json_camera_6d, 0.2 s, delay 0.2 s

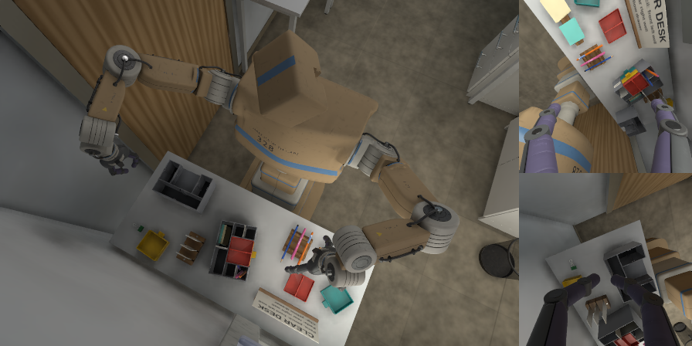R -459 -19 1070, 0 30 95, 78 -60 19, 15, tips 0 -16 146, 0 15 146. L 144 240 902, -20 10 98, -79 57 -22, 126, tips 0 75 146, 0 -74 147. Base. Camera 1316, 0 -30 -95
{"right": {"position": [-0.459, -0.019, 1.070], "rotation": [-0.631, -0.740, 0.235, 0.776, -0.602, 0.190], "gripper": 0.015, "thumb": [0.000, -0.016, 0.146], "index": [0.000, 0.015, 0.146]}, "left": {"position": [0.144, 0.240, 0.902], "rotation": [0.576, 0.817, 0.034, -0.794, 0.568, -0.215], "gripper": 0.126, "thumb": [0.000, 0.075, 0.146], "index": [0.000, -0.074, 0.147]}, "base": [0.000, 0.000, 0.000]}

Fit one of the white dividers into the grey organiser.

{"right": {"position": [-0.416, 0.038, 1.078], "rotation": [-0.677, -0.714, 0.176, 0.734, -0.639, 0.233], "gripper": 0.015, "thumb": [0.000, -0.016, 0.146], "index": [0.000, 0.016, 0.146]}, "left": {"position": [0.143, 0.240, 0.902], "rotation": [0.576, 0.817, 0.034, -0.794, 0.569, -0.214], "gripper": 0.126, "thumb": [0.000, 0.075, 0.146], "index": [0.000, -0.074, 0.147]}, "base": [0.000, 0.000, 0.000]}
